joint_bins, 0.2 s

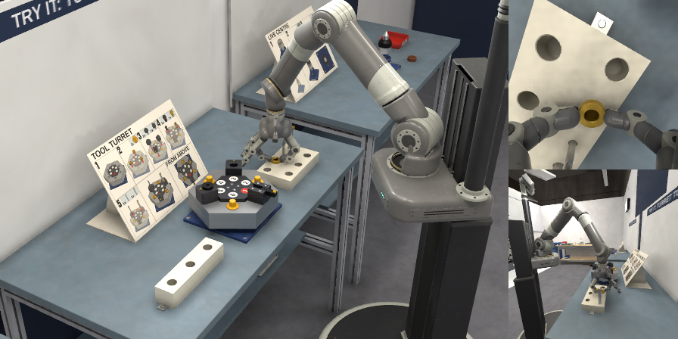R joints 39 42 -13 106 5 41 -61, 404 -404 842, -1 0 -100, 98 -19 -1, 26, tips 0 -27 157, 30 110 168, 0 22 159, -30 111 167. Torso joints 773. Base. Camera 699 1713 2133, -9 -84 -53, -99 10 1

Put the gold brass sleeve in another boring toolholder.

127 125 127 128 126 131 128 18 128 128 128 128 124 130 128 128 128 128 124 131 128 128 128 128
